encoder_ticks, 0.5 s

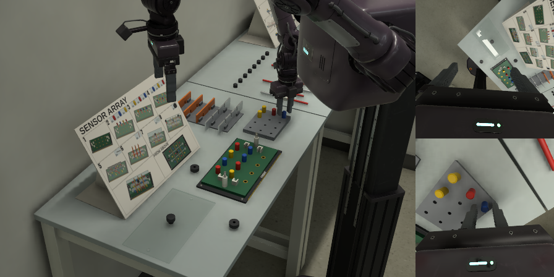R joints 2 95 -113 106 21 -10 -13, -34 -479 894, 0 0 -100, -99 -12 0, 30. L joints 131 1 -117 74 -78 46 159, 512 -12 1336, 0 0 -100, 0 -100 0, 110. Torso joints 935. Base. Camera 764 1111 1967, -25 -79 -56, -95 30 0
2068,3129,765,3254,2292,1931,1901,30,3536,2054,717,2890,1163,2573,3852,110,935,0,0,2048

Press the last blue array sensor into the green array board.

2067,3112,766,3240,2291,1928,1908,0,3536,2054,717,2891,1163,2573,3852,110,935,0,0,2048
